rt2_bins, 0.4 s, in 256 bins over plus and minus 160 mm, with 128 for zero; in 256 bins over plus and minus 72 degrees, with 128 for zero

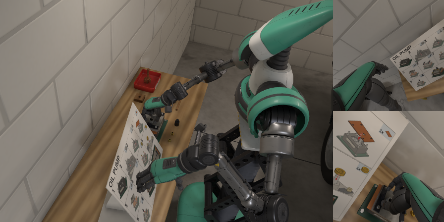R 453 -40 110, 1 -1 -100, 99 -16 2, 16, tips 16 25 125, 16 68 125, 7 44 74, -10 41 65, -22 39 60. L 373 466 342, 0 0 -100, -100 0 0, 96, tips 15 12 123, 21 -106 124, 4 -106 125, -13 -107 122, -28 -104 102. Base. Camera 390 1023 1132, 0 -74 -67, -99 -9 11

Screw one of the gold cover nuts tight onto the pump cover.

0 101 132 132 128 129 191 237 128 130 127 128 125 127 128 128 128 128 128 128 128 128 128 128 128 128 128 128 128 0 128 128 128 128 128 128 128 128 128 128 128 128 128 128 128 128 128 128
